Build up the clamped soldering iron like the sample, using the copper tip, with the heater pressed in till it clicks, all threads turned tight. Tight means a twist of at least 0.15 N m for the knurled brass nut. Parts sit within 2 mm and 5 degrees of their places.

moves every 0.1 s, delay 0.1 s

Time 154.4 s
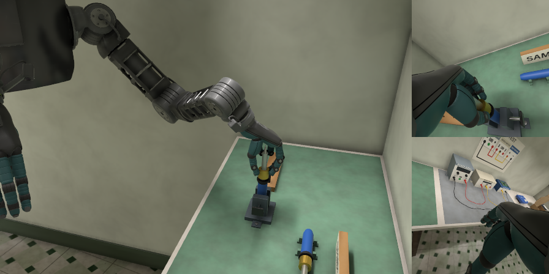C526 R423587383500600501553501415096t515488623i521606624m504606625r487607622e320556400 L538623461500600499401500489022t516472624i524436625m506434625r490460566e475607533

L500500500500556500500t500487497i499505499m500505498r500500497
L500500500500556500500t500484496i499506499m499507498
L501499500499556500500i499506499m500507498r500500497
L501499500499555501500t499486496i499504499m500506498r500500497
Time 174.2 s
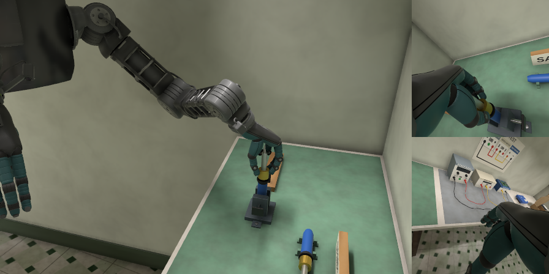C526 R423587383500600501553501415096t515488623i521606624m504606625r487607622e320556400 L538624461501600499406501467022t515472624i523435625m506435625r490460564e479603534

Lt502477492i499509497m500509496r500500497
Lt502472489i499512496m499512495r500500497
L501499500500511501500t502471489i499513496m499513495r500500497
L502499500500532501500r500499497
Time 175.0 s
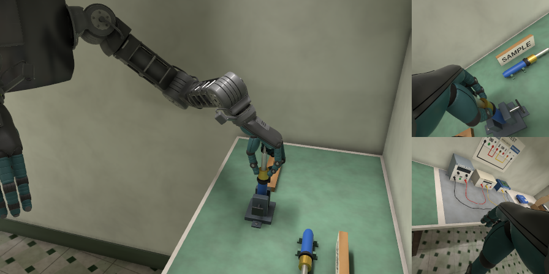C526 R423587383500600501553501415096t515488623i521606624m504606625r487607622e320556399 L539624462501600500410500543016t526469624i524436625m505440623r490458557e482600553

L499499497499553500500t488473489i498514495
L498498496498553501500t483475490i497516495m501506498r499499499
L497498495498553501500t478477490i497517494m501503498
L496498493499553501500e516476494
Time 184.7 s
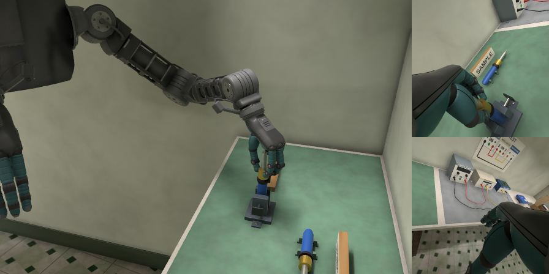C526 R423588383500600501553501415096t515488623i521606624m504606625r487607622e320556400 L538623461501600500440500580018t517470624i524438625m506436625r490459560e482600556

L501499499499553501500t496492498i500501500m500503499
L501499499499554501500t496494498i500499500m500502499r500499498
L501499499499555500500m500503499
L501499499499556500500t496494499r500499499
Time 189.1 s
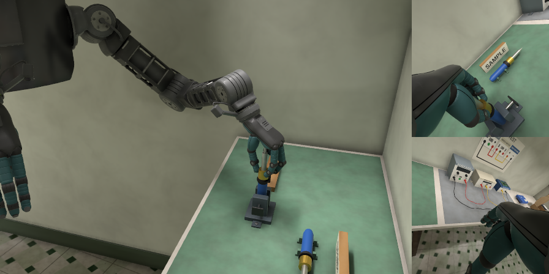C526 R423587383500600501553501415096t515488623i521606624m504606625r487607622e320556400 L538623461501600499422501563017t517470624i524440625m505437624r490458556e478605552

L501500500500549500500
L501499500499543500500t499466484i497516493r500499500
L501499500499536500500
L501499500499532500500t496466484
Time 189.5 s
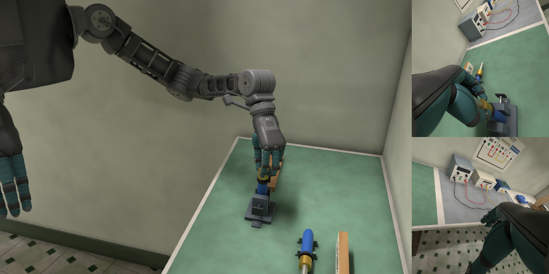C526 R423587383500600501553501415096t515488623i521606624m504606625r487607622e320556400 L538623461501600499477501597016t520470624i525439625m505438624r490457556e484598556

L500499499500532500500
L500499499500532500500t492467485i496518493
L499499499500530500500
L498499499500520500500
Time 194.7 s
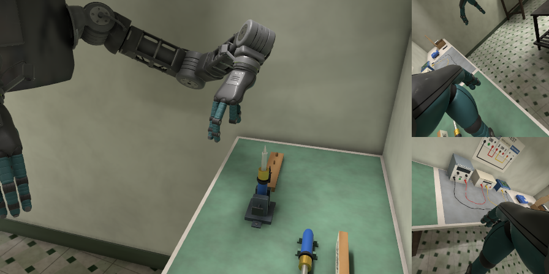C526 R423587383500600501553501415096t515488623i521606624m504606625r487607622e320556400 L514594462501600499553500585096t515512623i523394624m506394625r490460566e492586551

hold
hold
hold
hold
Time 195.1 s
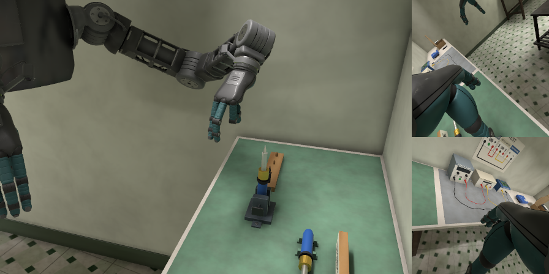C526 R423587383500600501553501415096t515488623i521606624m504606625r487607622e320556400 L514594462501600499553500585096t515512623i523394624m506394625r490460566e492586551

done
